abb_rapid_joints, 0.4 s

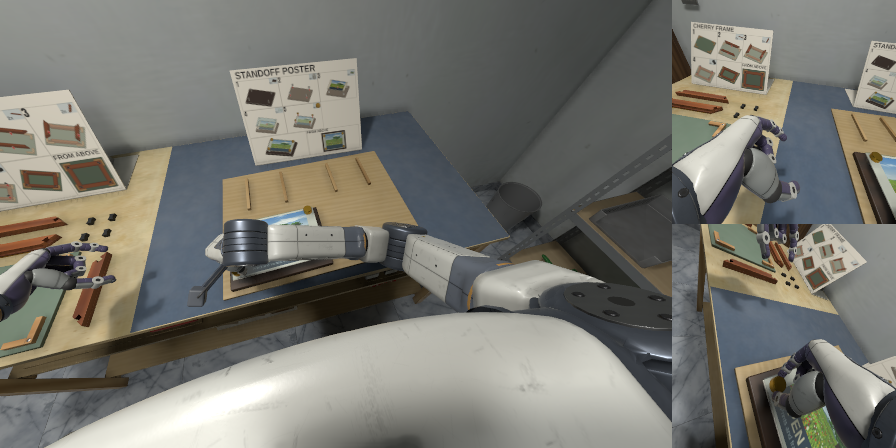R joints 44 3 -72 109 22 -86 40, 390 162 70, 0 1 -100, 70 71 0, 11, tips 13 28 125, 18 63 126, 7 44 69, -10 42 62, -22 41 56. L joints 29 111 -63 125 9 -5 136, 428 401 150, 28 -58 -77, -90 -44 0, 38, tips 11 -9 124, 21 -88 125, 5 -36 72, -9 -34 63, -20 -35 59. Torso joints 705. Base. Head -15 56. Camera 119 -18 584, 54 -14 -83, -26 -97 0
T_ROB_R: MoveAbsJ [44.1,2.5,-72.2,109.4,22.4,-86.1,39.9], vmax, fine, tool0;
T_ROB_R: g_MoveTo 10.6;
T_ROB_R: Set_thumb [13.2,28.0,124.5];
T_ROB_R: Set_index [17.5,62.8,126.5];
T_ROB_R: Set_middle [6.7,44.3,69.3];
T_ROB_R: Set_ring [-9.8,42.0,61.9];
T_ROB_R: Set_little [-21.8,41.0,56.0];
T_ROB_L: MoveAbsJ [28.8,111.0,-63.1,125.5,9.1,-5.1,136.1], vmax, fine, tool0;
T_ROB_L: g_MoveTo 37.7;
T_ROB_L: Set_thumb [11.2,-9.3,124.0];
T_ROB_L: Set_index [21.3,-88.0,125.0];
T_ROB_L: Set_middle [5.3,-35.8,72.0];
T_ROB_L: Set_ring [-9.0,-34.4,63.0];
T_ROB_L: Set_little [-20.3,-35.1,58.7];
Set_torso [705.1];
Set_base [0.0,0.0,0.0];
Set_head [-15.0,56.1];

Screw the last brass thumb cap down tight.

T_ROB_R: MoveAbsJ [44.1,2.5,-72.2,109.5,22.5,-86.2,40.0], vmax, fine, tool0;
T_ROB_R: g_MoveTo 17.0;
T_ROB_R: Set_thumb [15.0,23.5,124.5];
T_ROB_R: Set_index [16.5,67.5,126.3];
T_ROB_R: Set_ring [-9.8,42.0,61.6];
T_ROB_R: Set_little [-21.4,41.0,55.3];
T_ROB_L: g_MoveTo 37.2;
T_ROB_L: Set_thumb [11.4,-9.3,123.5];
T_ROB_L: Set_index [21.7,-87.5,125.4];
T_ROB_L: Set_middle [5.4,-35.6,72.4];
T_ROB_L: Set_ring [-9.1,-33.9,63.8];
T_ROB_L: Set_little [-19.7,-35.2,58.6];
Set_base [0.0,0.2,0.0];
